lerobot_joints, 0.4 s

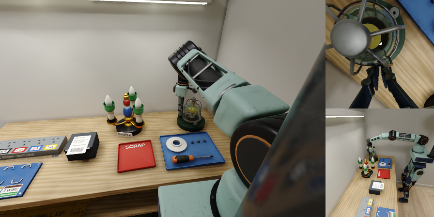R joints -10 80 -42 44 46 67 99, 710 -49 74, 1 0 -100, -88 48 -1, 8. Torso joints 454. Base. Camera -87 187 580, 85 -13 -51, -14 -99 2
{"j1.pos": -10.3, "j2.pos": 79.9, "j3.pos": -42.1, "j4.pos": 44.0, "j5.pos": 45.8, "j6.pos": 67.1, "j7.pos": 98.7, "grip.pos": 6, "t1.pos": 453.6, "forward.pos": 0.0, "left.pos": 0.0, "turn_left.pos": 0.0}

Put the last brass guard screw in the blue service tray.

{"j1.pos": -10.4, "j2.pos": 79.2, "j3.pos": -42.1, "j4.pos": 44.4, "j5.pos": 45.6, "j6.pos": 67.5, "j7.pos": 98.6, "grip.pos": 0, "t1.pos": 453.6, "forward.pos": 0.0, "left.pos": 0.0, "turn_left.pos": 0.0}
